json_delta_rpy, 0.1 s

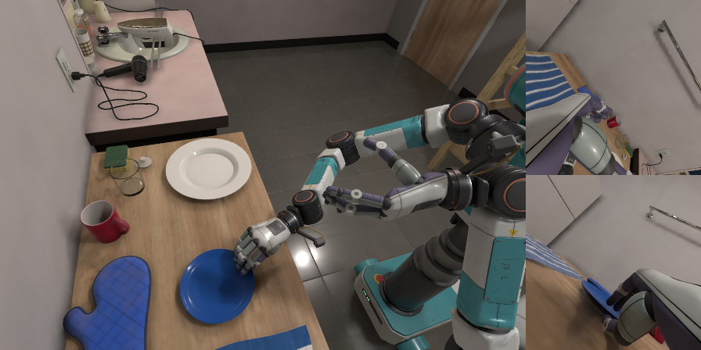R 718 -62 22, 68 27 -68, 64 25 73, 16, tips 16 34 121, 21 65 123, 4 65 123, -12 63 120, -28 65 108. L 556 -38 355, 49 -87 -3, -82 -48 31, 93, tips 15 10 122, 21 -103 119, 4 -105 123, -13 -106 119, -28 -101 98. Camera 808 208 672, -25 -62 -74, -95 31 6

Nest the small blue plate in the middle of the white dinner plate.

{"right": {"position": {"x": -0.7, "y": -0.3, "z": -1.3}, "grip": 0.00, "thumb": {"thumb_x": 0.7, "thumb_y": 8.1, "thumb_z": -4.0}, "index": {"index_x": -0.5, "index_y": -4.5, "index_z": -1.6}, "middle": {"middle_x": 0.0, "middle_y": -2.6, "middle_z": -1.1}}}
